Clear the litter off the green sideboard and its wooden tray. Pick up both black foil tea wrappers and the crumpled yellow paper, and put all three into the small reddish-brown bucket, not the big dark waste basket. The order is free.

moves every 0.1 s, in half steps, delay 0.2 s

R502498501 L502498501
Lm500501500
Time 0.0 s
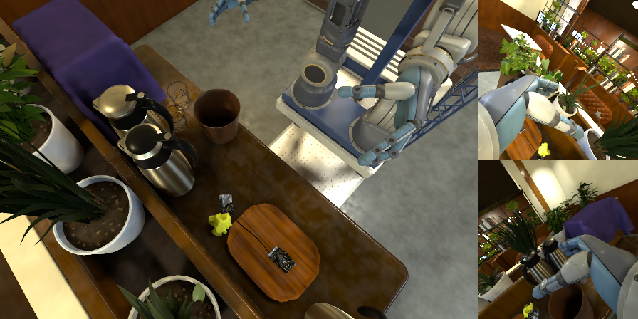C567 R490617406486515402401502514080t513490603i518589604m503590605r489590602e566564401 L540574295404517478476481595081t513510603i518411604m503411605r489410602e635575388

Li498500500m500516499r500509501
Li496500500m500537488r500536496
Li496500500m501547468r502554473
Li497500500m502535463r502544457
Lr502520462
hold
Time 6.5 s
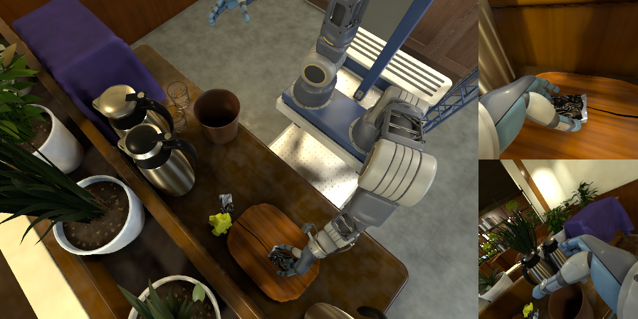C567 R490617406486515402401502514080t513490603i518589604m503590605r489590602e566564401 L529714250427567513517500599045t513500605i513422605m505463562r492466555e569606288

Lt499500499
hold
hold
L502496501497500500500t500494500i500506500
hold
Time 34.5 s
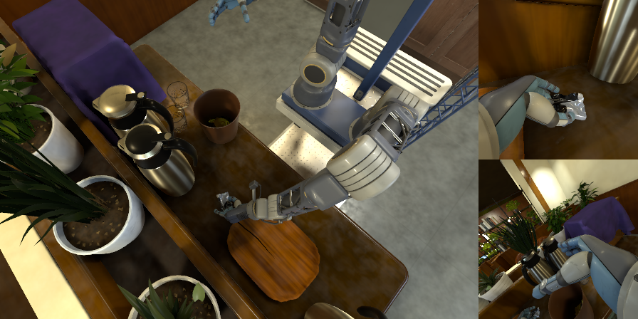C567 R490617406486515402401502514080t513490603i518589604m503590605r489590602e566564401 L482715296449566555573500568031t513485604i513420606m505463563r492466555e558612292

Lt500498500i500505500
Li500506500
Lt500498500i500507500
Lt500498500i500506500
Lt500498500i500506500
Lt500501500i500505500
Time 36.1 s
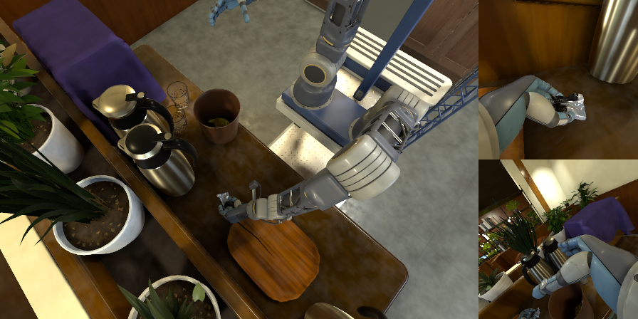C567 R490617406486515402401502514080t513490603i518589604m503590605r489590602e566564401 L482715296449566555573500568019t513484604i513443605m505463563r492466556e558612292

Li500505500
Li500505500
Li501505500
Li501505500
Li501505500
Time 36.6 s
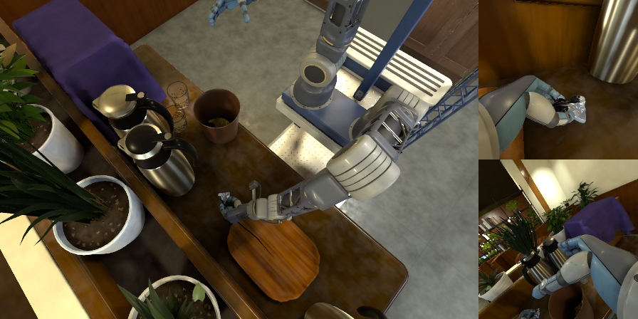C567 R490617406486515402401502514080t513490603i518589604m503590605r489590602e566564401 L482715296449566555573500568015t513484604i513450605m505463563r492466556e558612292

Li500505500
Li500505499
Li501505498
Li501505498
Li500502500
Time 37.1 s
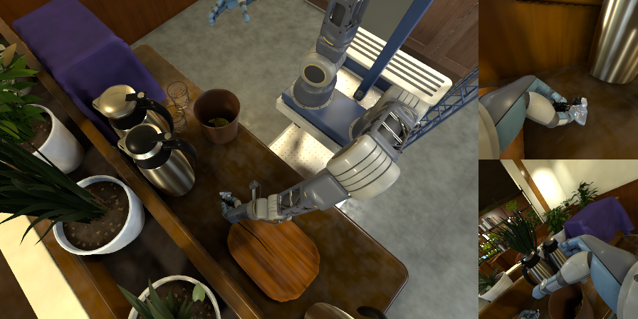C567 R490617406486515402401502514080t513490603i518589604m503590605r489590602e566564401 L482715296449566555573500568012t513484604i514458605m505463563r492466556e558612292

hold
hold
Lt500496500i500499500
Lt500489499i501505498m500500498r500500499
Lt501483497i502511495m500500497r500500497
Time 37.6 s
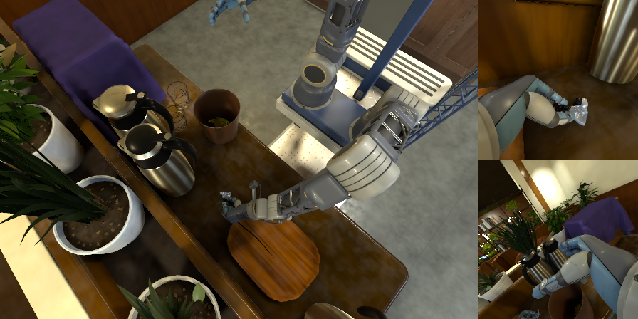C567 R490617406486515402401502514080t513490603i518589604m503590605r489590602e566564401 L482715296449566555573500568010t513484604i515460604m505463563r492466556e558612292

Lt501483495i503514493
Lt501486496i502512494m500500497
Lm500500497r500500498
Lr500500498
Lt501483495i502514492m500500497r500500498
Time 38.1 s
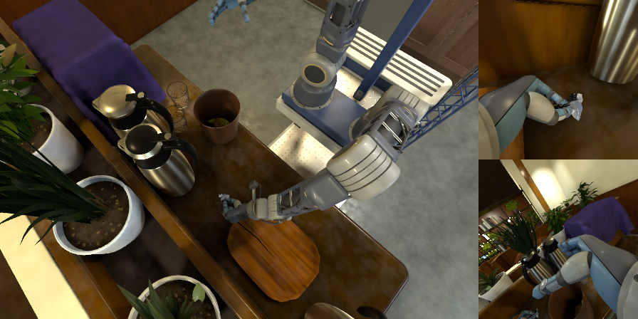C567 R490617406486515402401502514080t513490603i518589604m503590605r489590602e566564401 L482715296449566555573500568000t513476604i515464603m505463559r492466553e558612292

Lr500500498
L505488504m500500497r500500498
L510468507i502514492r500500498
L514442515499500494500t501483495m500500498r500499498
L514420528501498486500m500499498e527416552
L513408539500496480500r500499499
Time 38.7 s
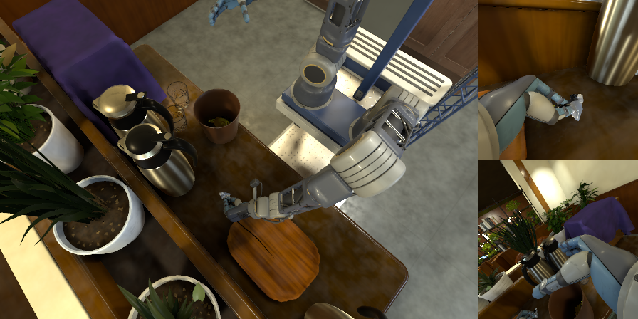C567 R490617406486515402401502514080t513490603i518589604m503590605r489590602e566564401 L483711297449566555573499568000t513475604i516464603m505463554r492466549e559609293

L511404553499494477500r500499499
L509406563500492476500
L504410572500494476500
L502414576500494476500r499499499
L498418580500494476500
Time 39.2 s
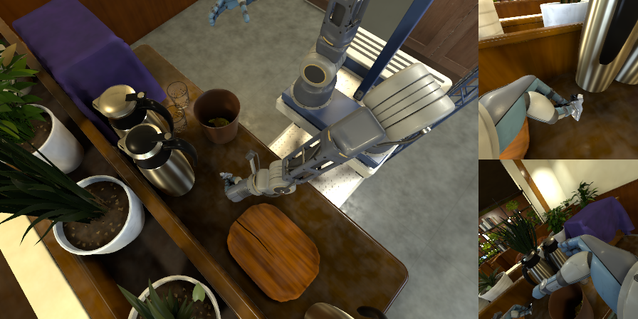C567 R490617406486515402401502514080t513490603i518589604m503590605r489590602e566564401 L486687310460575553568486572000t513474604i515463603m505462553r492465547e568586311

L496426584500494476500
L493436591499494474500
L490446599499492474500
L485460605500492476500e487494542
L480476606502494474500e470508530
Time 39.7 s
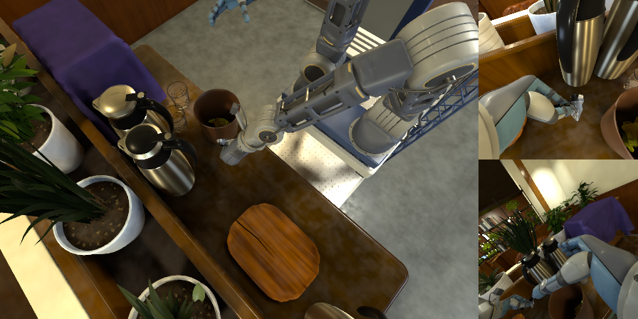C567 R490617406486515402401502514080t513490603i518589604m503590605r489590602e566564401 L485668332475583551559471576000t513474604i515464603m505462553r491464547e578574328

L477494607502494474500e452518529
L474508607500494476500e439524533
L471518605500494480500e431532534
L473524599499496484500e435536535
L476524587
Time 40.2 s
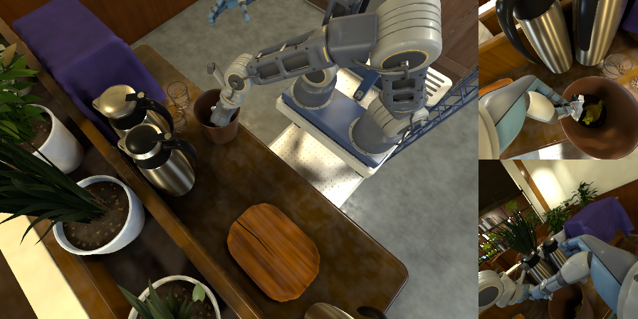C567 R490617406486515402401502514080t513490603i518589604m503590605r489590602e566564401 L479666361491586550545459579000t512474604i515464603m505462553r491464547e568576338

L484516563
L493506530
hold
hold
hold
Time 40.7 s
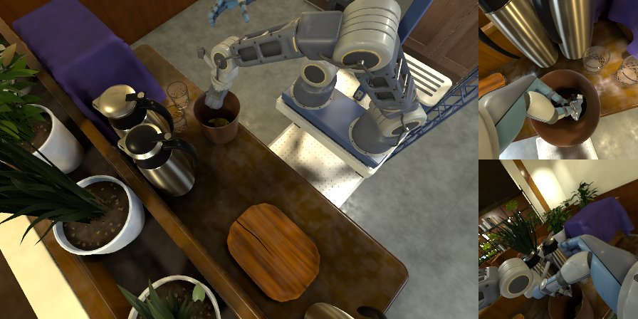C567 R490617406486515402401502514080t513490603i518589604m503590605r489590602e566564401 L474670377495587550542457580000t512474604i515463603m505462553r491464547e557583345

hold
hold
L503500500
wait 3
L502520501
L502544501
L502566501
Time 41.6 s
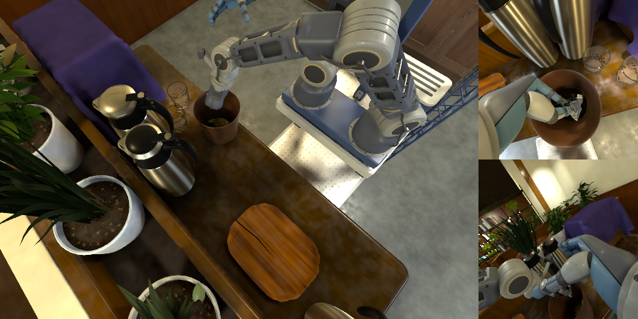C567 R490617406486515402401502514080t513490603i518589604m503590605r489590602e566564401 L474671376495587550542457580000t512474604i515463603m505462553r491464547e557583345

L499574502500498500500
L499572502
L502566501
L502554501
L502542501
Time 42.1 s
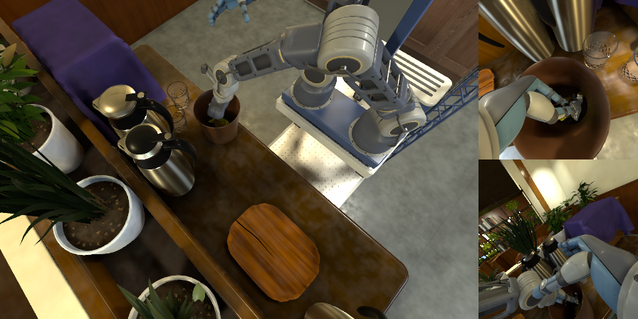C567 R490617406486515402401502514080t513490603i518589604m503590605r489590602e566564401 L474687377495587550542457580000t512474604i515463603m505462553r491464547e550588347

L502522501
hold
hold
L502498501
hold
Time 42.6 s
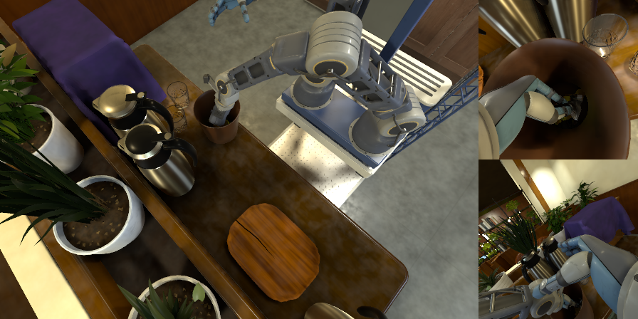C567 R490617406486515402401502514080t513490603i518589604m503590605r489590602e566564401 L474697377495587550542457580000t512474604i515463603m505462553r491464547e546592349

hold
hold
L502498501
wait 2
L500496500t502487496i502510495m500500501r501500501
L500492500t500504501i498488503m500501504r501501504
L502490501t500523502i497468505m500501507r501502507
L502490501t501530501i498458503m500499506r500501506
L503492500t500525499i499467499m500500505r500501504
L503486500i500481497m500501503r500501503
